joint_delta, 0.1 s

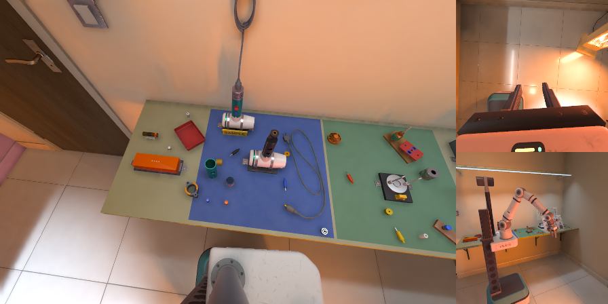R joints 45 28 107 22 36 -67, 487 -356 184, 29 2 -96, 9 -100 0, 42. Torso joints 528. Base. Head 93 63. Camera -79 213 739, -2 45 -89, 100 5 0

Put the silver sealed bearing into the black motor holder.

R499500501499499502500 B500499545
